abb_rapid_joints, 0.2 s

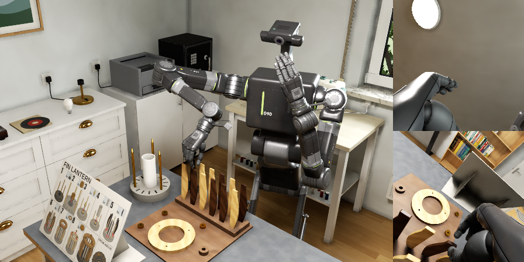R joints 119 57 -126 135 -128 79 -75, 403 -249 1062, 6 -3 -100, 93 -36 6, 8, tips 15 29 124, 16 61 125, 6 44 74, -10 40 66, -21 39 59. L joints 29 -2 -18 136 -60 25 -168, 222 39 1453, -58 -62 53, -65 -4 -76, 96, tips 15 12 123, 21 -106 124, 4 -106 125, -13 -107 122, -28 -104 102. Torso joints 381. Base. Camera 1668 295 1885, -83 -35 -44, -39 92 0
T_ROB_R: MoveAbsJ [119.1,56.6,-126.0,135.1,-128.1,78.7,-74.7], vmax, fine, tool0;
T_ROB_R: g_MoveTo 8.0;
T_ROB_R: Set_thumb [15.3,29.1,124.0];
T_ROB_R: Set_index [15.6,60.7,124.7];
T_ROB_R: Set_middle [6.2,43.6,73.7];
T_ROB_R: Set_ring [-9.9,40.0,65.7];
T_ROB_R: Set_little [-21.1,39.4,59.3];
T_ROB_L: MoveAbsJ [28.6,-1.5,-17.9,135.8,-59.6,24.6,-168.2], vmax, fine, tool0;
T_ROB_L: g_MoveTo 96.0;
T_ROB_L: Set_thumb [15.1,12.0,123.1];
T_ROB_L: Set_index [21.1,-105.7,124.2];
T_ROB_L: Set_middle [4.0,-106.2,125.3];
T_ROB_L: Set_ring [-12.5,-106.9,121.5];
T_ROB_L: Set_little [-28.1,-104.4,102.2];
Set_torso [381.4];
Set_base [0.0,0.0,0.0];

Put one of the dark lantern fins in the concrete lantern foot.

T_ROB_R: MoveAbsJ [119.1,56.7,-126.1,135.1,-128.1,78.6,-74.6], vmax, fine, tool0;
T_ROB_R: g_MoveTo 9.3;
T_ROB_R: Set_thumb [15.3,29.5,124.4];
T_ROB_R: Set_index [14.6,64.1,125.7];
T_ROB_R: Set_middle [6.3,43.6,75.1];
T_ROB_R: Set_ring [-10.7,40.0,66.1];
T_ROB_R: Set_little [-20.6,39.3,59.7];
T_ROB_L: MoveAbsJ [28.6,-1.5,-18.0,135.7,-59.7,24.5,-168.3], vmax, fine, tool0;
